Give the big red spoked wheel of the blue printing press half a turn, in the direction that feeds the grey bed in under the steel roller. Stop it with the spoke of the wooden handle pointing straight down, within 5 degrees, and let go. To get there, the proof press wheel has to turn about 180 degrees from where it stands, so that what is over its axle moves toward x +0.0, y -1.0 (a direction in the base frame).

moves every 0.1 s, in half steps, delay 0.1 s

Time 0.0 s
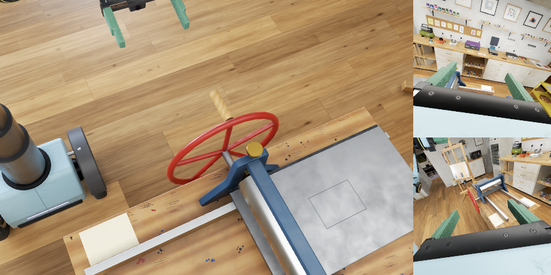C563 R365691327595528509509502400110e267735327 L484649373540512409409499459110e466696475

hold
L505508504502500501500
L511520510506500502494
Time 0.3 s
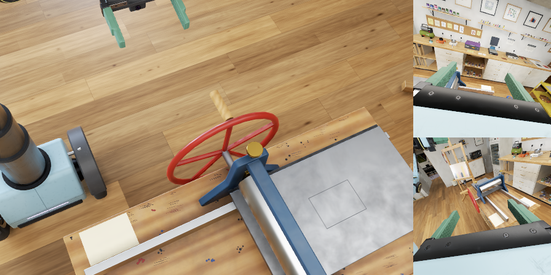C563 R365691327595528509509502400110e267735327 L484649373540512409409499459110e466696475

L522542521514498503500
L535564532523496506495
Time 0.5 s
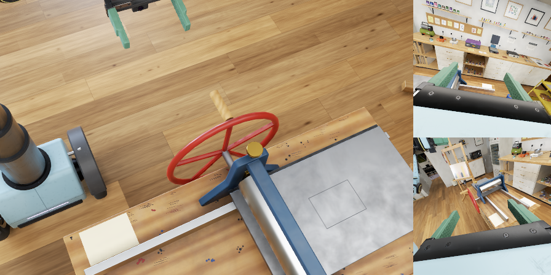C563 R365691327595528509509502400110e267735327 L485652375540516410409500459104e466698476

L544578542527496508500
L547584545530498507495
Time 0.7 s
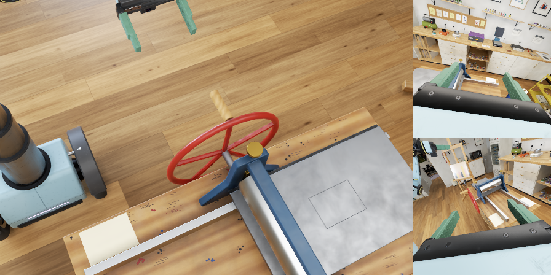C563 R365691327595528509509502400110e267735327 L488658377541523412409501458100e465701476

L547588545531498507500
L547586545531496507495
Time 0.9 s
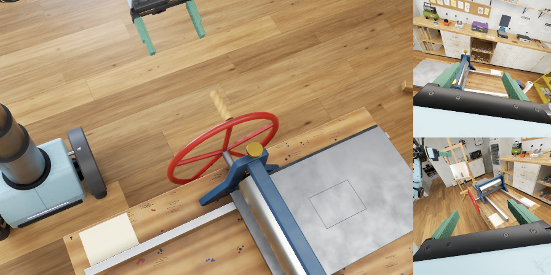C563 R365691327595528509509502400110e267735327 L495670384541536416410504457095e463706477

L547586545530496507500e486518516
L548586548530496507496
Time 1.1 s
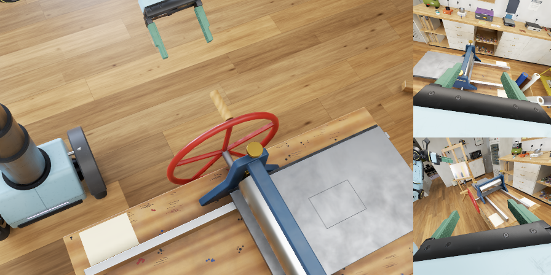C563 R365691327595528509509502400110e267735327 L500679389541546422410507457090e461710478

L548586550531496509500
L547584547531496509495
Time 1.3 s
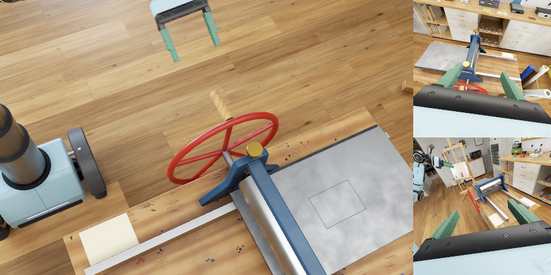C563 R365691327595528509509502400110e267735327 L506689394541556428410509456086e460711480

L547586547530496507500
L546586549530494507497
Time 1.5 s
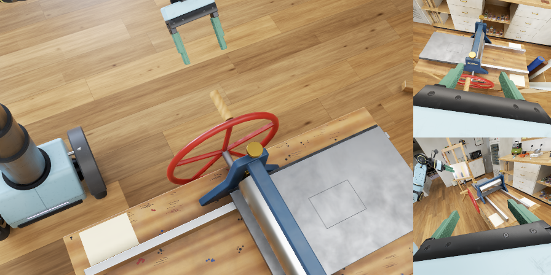C563 R365691327595528509509502400110e267735327 L511698399540565435411511456081e459712481

L543578546530496507500
L539568540526496505500
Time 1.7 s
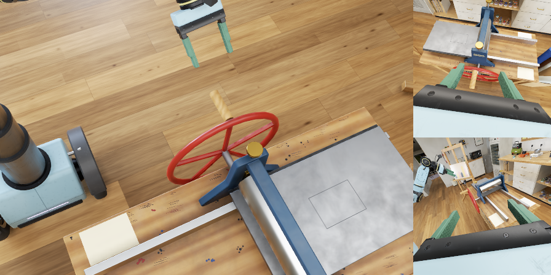C563 R365691327595528509509502400110e267735327 L516708405539573444411513456078e458713482

L531552533519496505500
L518534521512498502500
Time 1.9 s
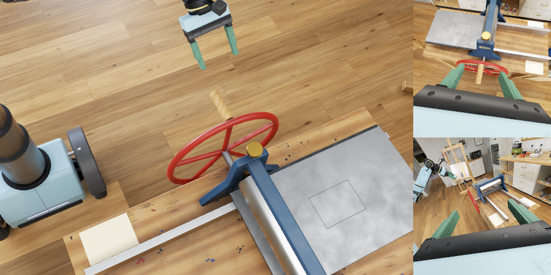C563 R365691327595528509509502400110e267735327 L520715409538578451412515456078e458713483

L509516510506500500500
L503506503
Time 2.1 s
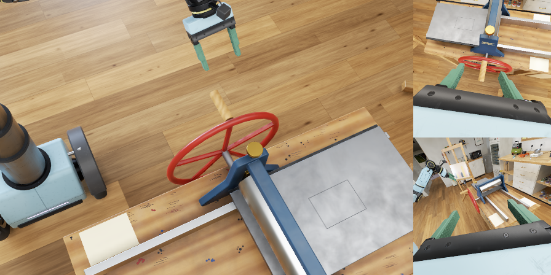C563 R366691327595528509509502400110e267735327 L521717410538580454411516456078e458712483

hold
L500500500
hold
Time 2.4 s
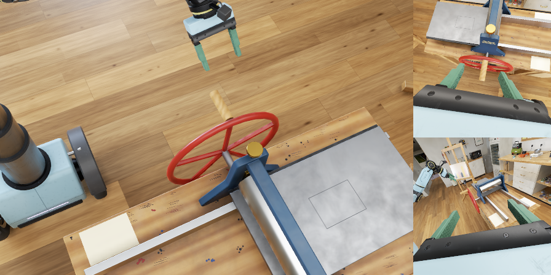C563 R365691327595528509509502400110e267735327 L522718411537581454411517457078e458712483

R500504500 L500504500
R500512500e500512500 L500512500e501506503
R500524500e500524500 L500524500e501520503
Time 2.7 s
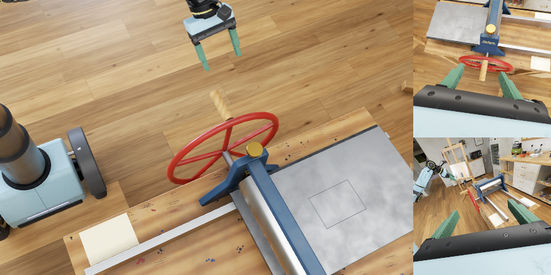C563 R365691327595528509509502400110e267735327 L522718411538581454411517457078e457712483

R500536500e500536500 L500536500e500534500
R500544500e499544504 L500544500e500542500
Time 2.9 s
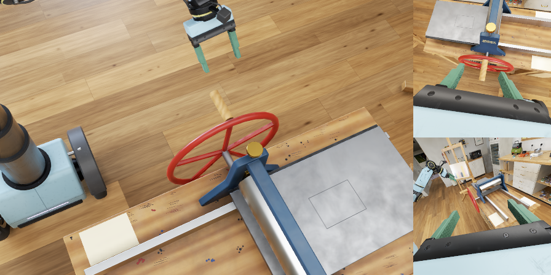C563 R365694327595528509509502400110e267738327 L522721411537581454411517457078e457714484

R500550500e496546505 L500550500e497544501
R500548500e496546505 L500548500e498544499
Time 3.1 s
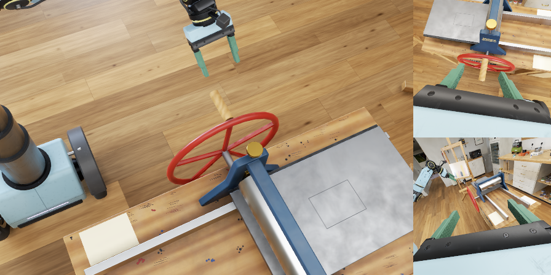C563 R365699327595528509509502400110e267742327 L522726411537581454411517457078e457719484

R500540500e500540500 L500540500e500540500
R500538500e501538498 L500536500e503538499
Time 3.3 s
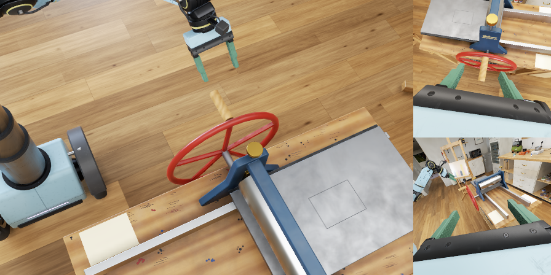C563 R365705327596528509509502400110e267748328 L522732411537581454411517457078e457724484

R500540500e501540498 L500540500e501540498
R500542500e500542500 L500542500e500540500
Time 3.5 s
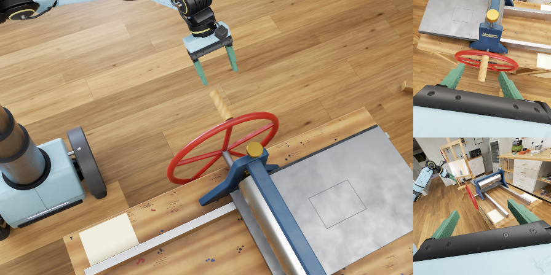C563 R365709327596528509509502400110e267752328 L522736411537581454411517457078e457728484

R500540500e500540500 L500542500e500540500
R500540500e500540500 L500540500e501540498
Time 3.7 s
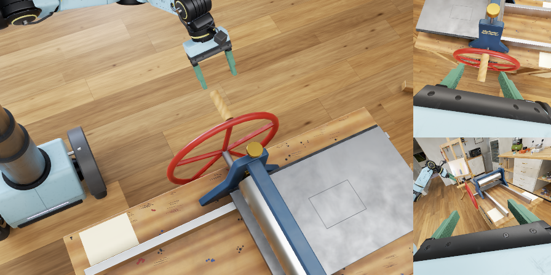C563 R365714327596528509509502400110e267756328 L522740411537581454411517457078e457733484

R500540500e500540500 L500540500e501540498
R500538500e501540498 L500538500e501538498
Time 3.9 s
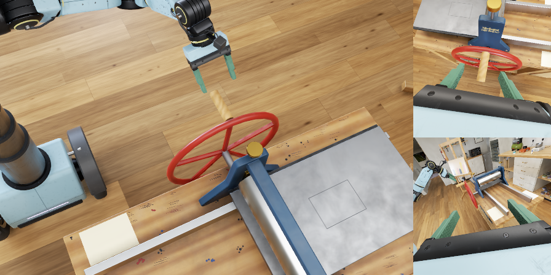C563 R365718327596528509509502400110e267761328 L522745411538581454411517457078e457738484

R500538500e501540498 L500538500e501538498
R500542500e500540500 L500540500e500540500
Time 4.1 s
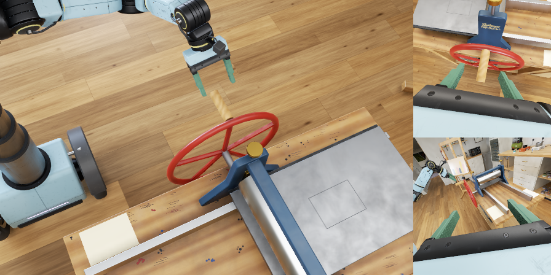C563 R365722327596528509509502400110e267765328 L522749411538581454411517457078e457742484

R500542500e500540500 L500542500e500540500
R500538500e501538498 L500538500e501540498
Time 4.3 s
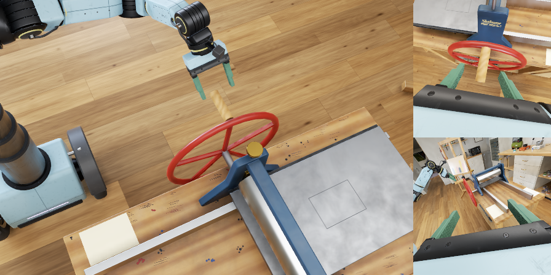C563 R365726327596528509509502400110e267770328 L522752411537581454411517457078e457746484

R500530500e505534493 L500530500e503536497
R500520500e505524491 L500520500e505524498
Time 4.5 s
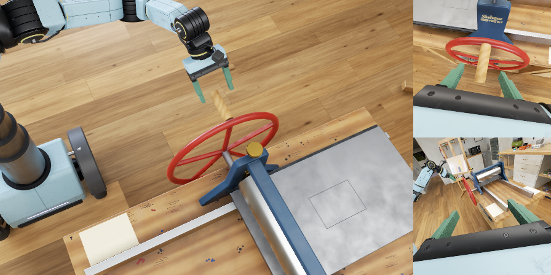C563 R365731327596528509509502400110e267774328 L522758411538581454411517457078e457751484

hold
hold
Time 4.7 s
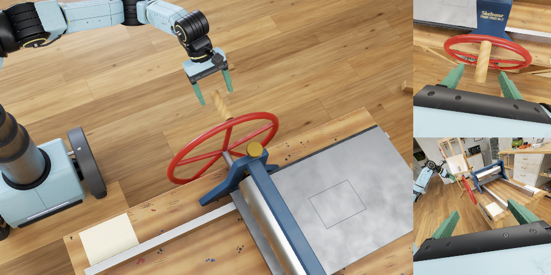C563 R365734327595528509508502400110e267777327 L522760411537581454411517457078e458754484

hold
hold
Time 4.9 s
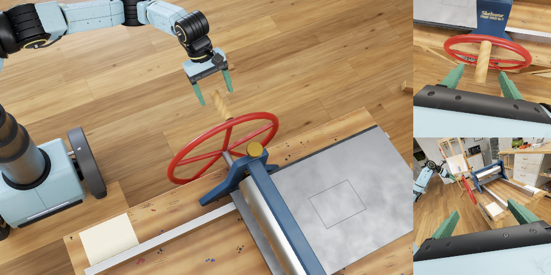C563 R365734327595528509509502400110e267777326 L522760411538581454411517457078e458754483

hold
L504510495500500500490
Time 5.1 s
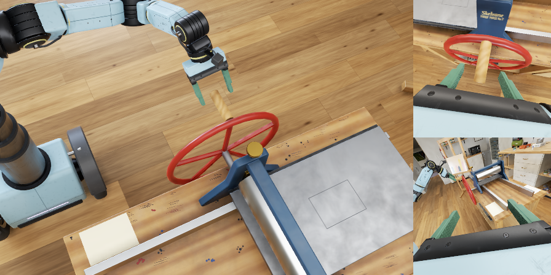C563 R365734327595528509509502400110e267777326 L522760411537581454411517457078e458754484

L509522488500500500474
L515532482
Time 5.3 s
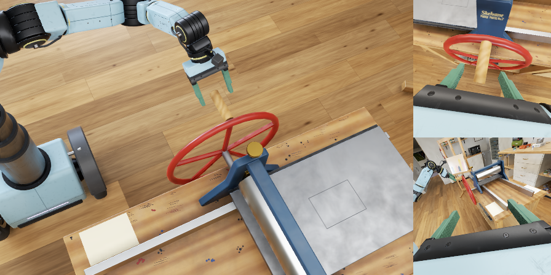C563 R365734327595528509509502400110e267777326 L522761410537581454411517457077e458754483

L516536480500498500484
L513530483
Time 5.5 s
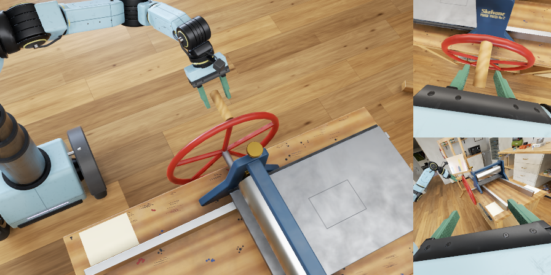C563 R365734327595528509509502400110e267777326 L524765408537581454411517457052e458754483

L508518490500500500500
L504508495
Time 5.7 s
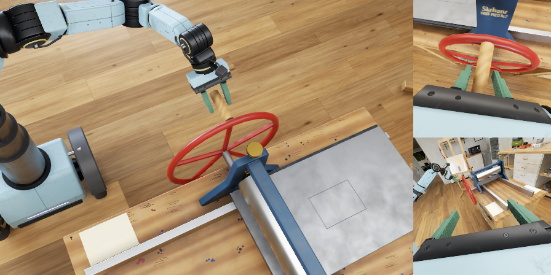C563 R365734327595528509509502400110e267777326 L525768406538581455412517456046e459753482

hold
hold
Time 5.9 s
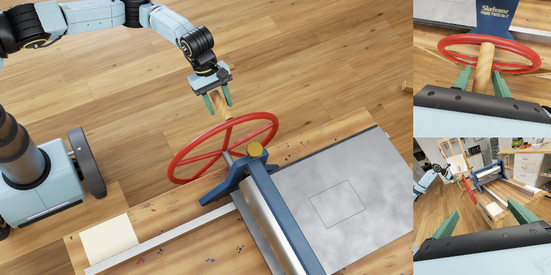C563 R365734327595528509509502400110e267777326 L526769406538581455412516456046e459753482

L500502500500500500460
L500502500500500500460
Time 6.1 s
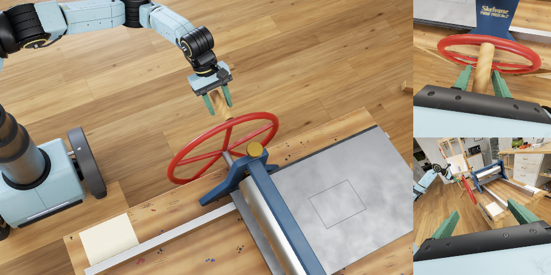C563 R365734327595528509509502400110e267777326 L526769406538581455412516456046e459753482

L500500500500500500461
hold
